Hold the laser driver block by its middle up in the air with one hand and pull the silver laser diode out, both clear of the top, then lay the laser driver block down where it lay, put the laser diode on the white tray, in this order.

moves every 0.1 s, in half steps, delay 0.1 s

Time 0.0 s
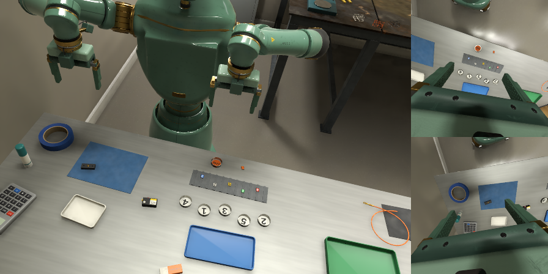C547 R420661444499600500599501486110e379625500 L535659429500600500599500486110e593622467

hold
R500504500 L500504500
R500514500e500506500 L500514500e500504500
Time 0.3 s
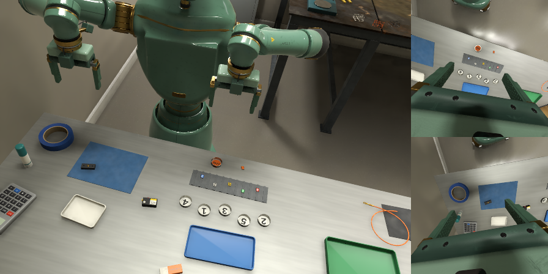C547 R420661444499600500599501486110e379625500 L535659429500600500599500486110e593622467

R501528499e499514499 L500528497e501512501
R500540497e496528496 L500540497e503526497
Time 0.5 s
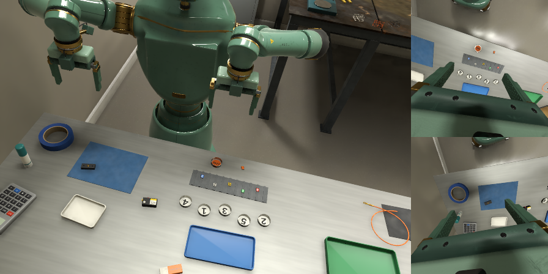C547 R420663444499600501599501486110e379625500 L535661429500600500599500486110e593622467

R499550499503500500500e491538495 L501550499e507536493
R500556500e490540493 L500554500503500500500e508538491
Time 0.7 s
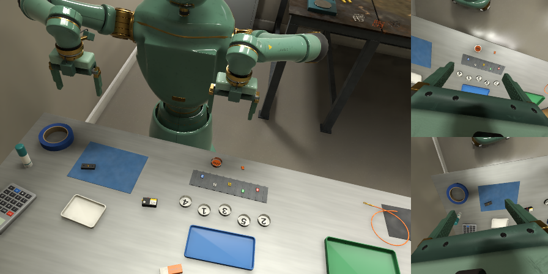C547 R420669443499600501599501486110e378628500 L535666428500600500599500486110e593625467

R500544500e491534495 L500544500e505532491
R499532501e493530496 L500532500500500500500e504528493
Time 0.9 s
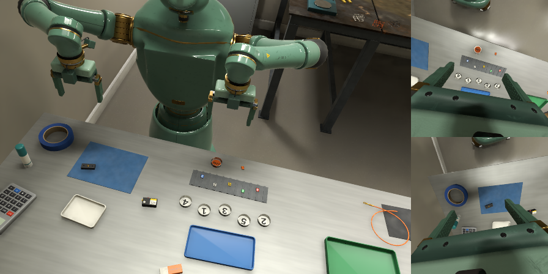C547 R420675443499600502599501486110e377633499 L535672428500600501599500486110e594629466

R500530503e494530497 L501530501e504528496
R501538501e494536494 L501536501e503522500
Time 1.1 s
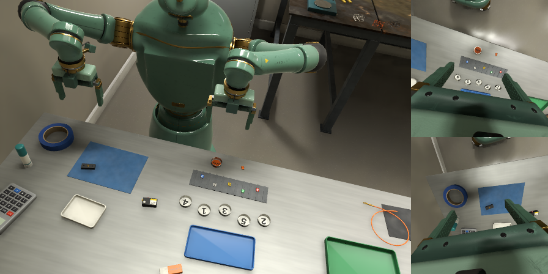C547 R420678443499600502599501486110e376636498 L535675428500600500599500486110e594632465

R500544500e491542492 L500548497e499516504
R500544500e490542493 L500554492503500500500e497524494
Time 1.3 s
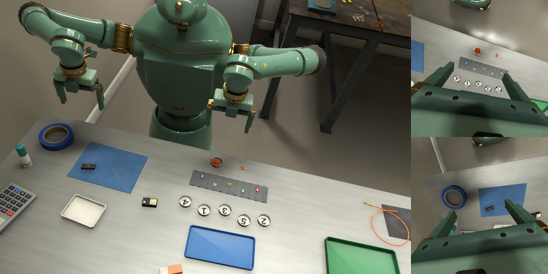C547 R420682443499600502599501486110e376640498 L535680428500600501599500486110e595635465

R499538501e491536495 L500554489506500500500e495536485
R500536503e493534496 L498556484506500500500e495546476
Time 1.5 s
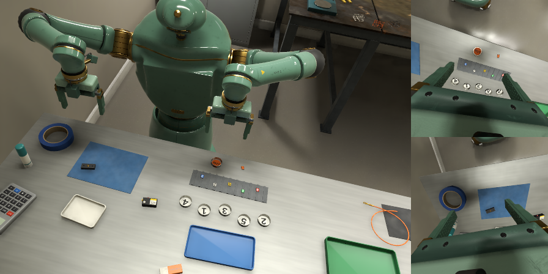C547 R420687443499600502599501486110e375644497 L535686427500600502599500486110e595637465

R501538501e497526500 L498562482507500498500e495552470
R501538501e500514506 L498564482507500498500e496556469
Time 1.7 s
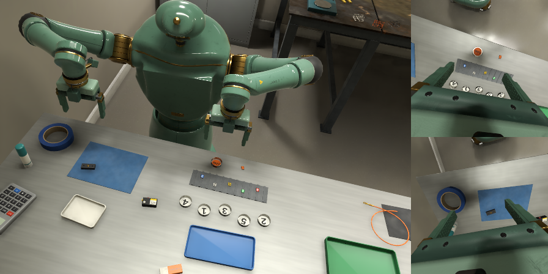C547 R420691443499600502599501486110e374648497 L534692425501600504599500486110e594642462

R500536503e503508511 L498560484507500498500e496552472
R500538503e499522504 L500562486506500500500e496554472
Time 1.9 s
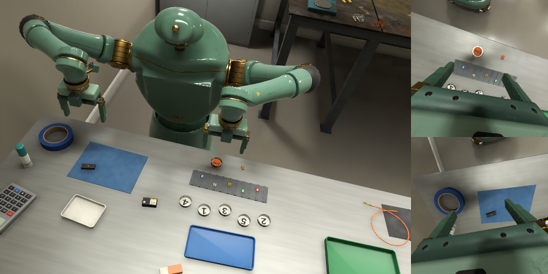C547 R420695443499600502599501486110e374650497 L534699423501600507599500486110e594648459

R500542497e496538493 L498556487506500500500e497552475
R498536493e497538486 L498540490506500500500e497542480
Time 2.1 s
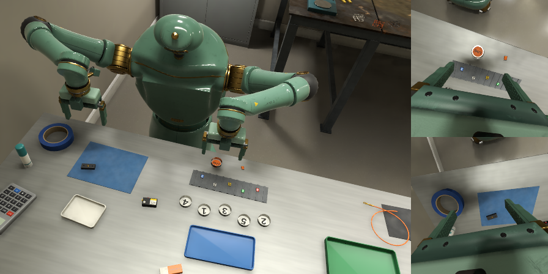C547 R420700443499600501599501486110e374652498 L534706421501600510599500486110e593654456

R498518496e498522490 L498518496
R501502501
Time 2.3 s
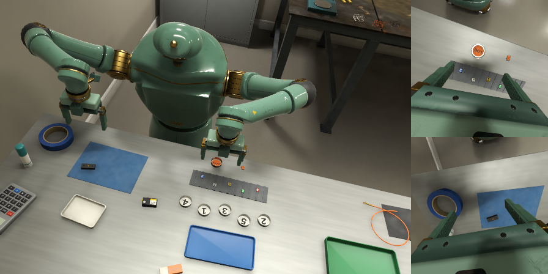C547 R419704442499600502599501486110e373656496 L534710420502599512599500486110e593659454

hold
R501502501503500500500
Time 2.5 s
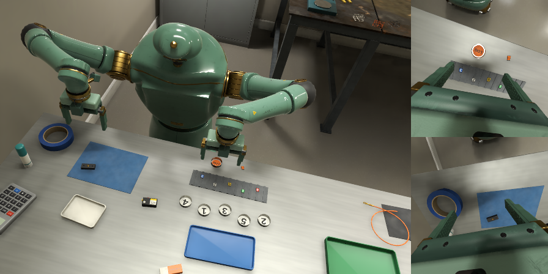C547 R420703442499600501599501486110e373657496 L534710420501599511599500486110e593659453

hold
R500500500500500500460 L500500500500500500460
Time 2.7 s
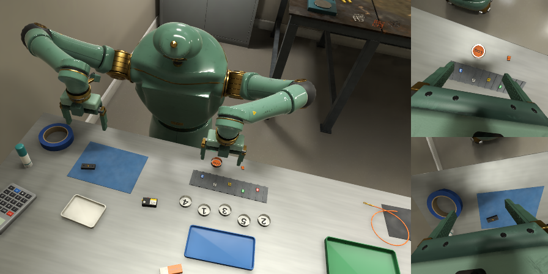C547 R420703442499600503599501486110e374657496 L534710420502599511599500486110e593659453

R504498496499496499460 L499498501499498501460
R511500488497488497460 L494498500497498503460e506510497
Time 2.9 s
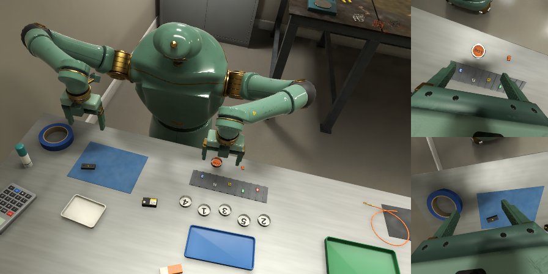C547 R420703442500600502599501486080e374657496 L534710420501599511599500486086e593659453

R521502478496480496476e501520473 L491496497496498504460e507514496
R529502472494476494500e500530462 L491496497494498506460e507514496
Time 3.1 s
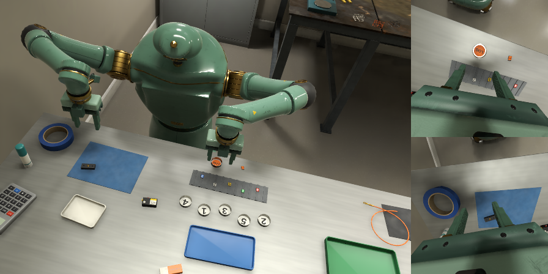C547 R421703440501600501600500492046e374657495 L533710420500599510599501487046e593660453

R533504465491472495500e503536456 L489494497493496507481e508514497
R539502462488466492500e507540452 L487494499493496510500e508514497
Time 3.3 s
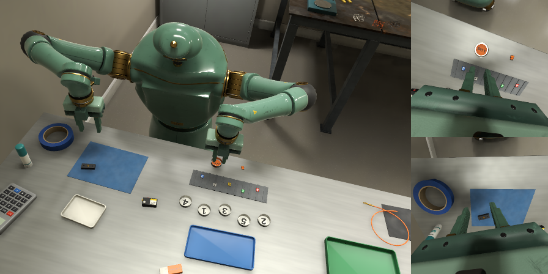C547 R424704436503600499600497502046e374660490 L532709419498600508599503488013e594661452

R541504459490464490500e510540452 L484494496493496510500e508516497
R540502458490464490500 L484490496490496510500e508516497
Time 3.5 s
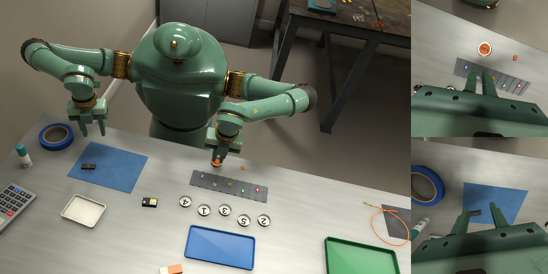C547 R429704432506600496599495515046e375664485 L530709419494600505599507489013e595663452

R541502459490464490500 L482490496490494510500
R543502461488464492500 L482488496490494513500
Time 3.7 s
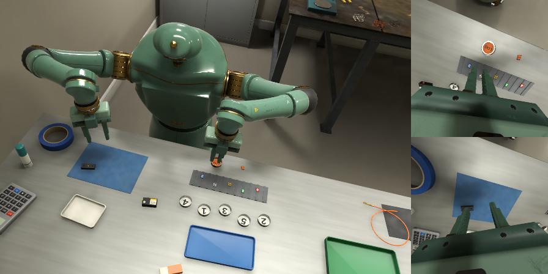C547 R433705427510599494596492528046e376668480 L529708418490599502599510491013e596665452

R541502459488464492500 L480488495489494514500
R541502459490464490500 L480490495489494514500
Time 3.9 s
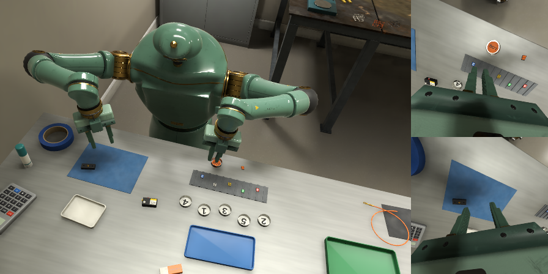C547 R437705423514599492591491541046e379670477 L527706418485599498599514493013e596665452

R541502459490464490500 L480490495488494513500
R543502461488464492500 L480488495488494513500
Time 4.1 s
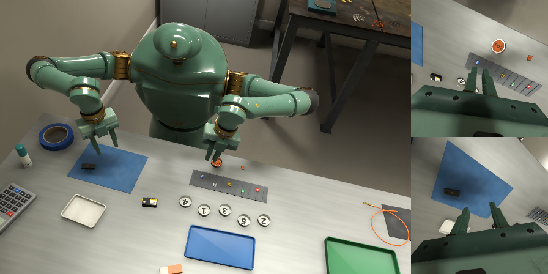C547 R442705418518598491584489553046e381672472 L524705417480598494598519495013e598666452

R543502461488464492500 L480486495489494514500
R543502461490464490500 L480488495490494513500
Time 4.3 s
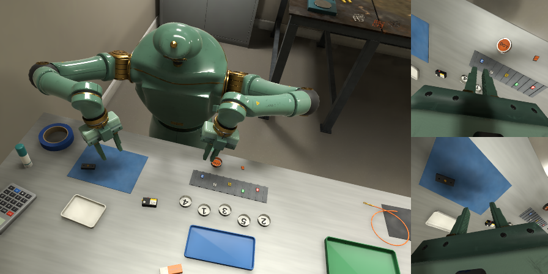C547 R446706414523597490575489565046e384675468 L522704416476596489597524496013e598667453

R541502459490464490500 L482490496490494513500
R540502461488464492500 L483488495489494512500
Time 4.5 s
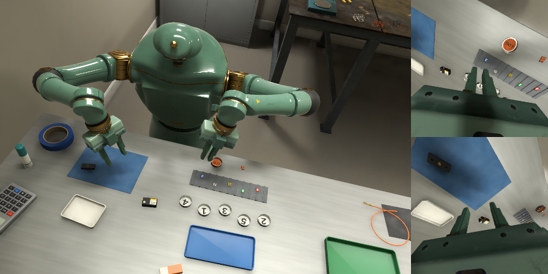C547 R451706409527596490565489575046e388677465 L520703416472595485596528497013e599667453

R543502461488464492500 L484488496490494510500
R544504459488464492500 L484490496490494510500
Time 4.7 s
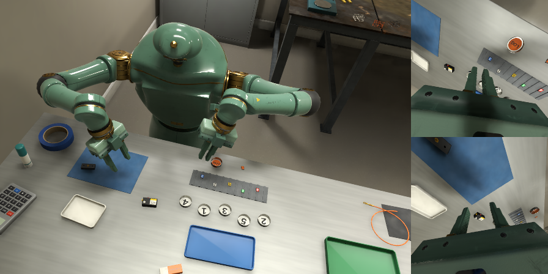C547 R455707405531595491554490583046e391680461 L518702415468593480595532498013e600668453

R546510458488464492500 L486492498492496512500
R547516456490466490500 L487492499493496510500
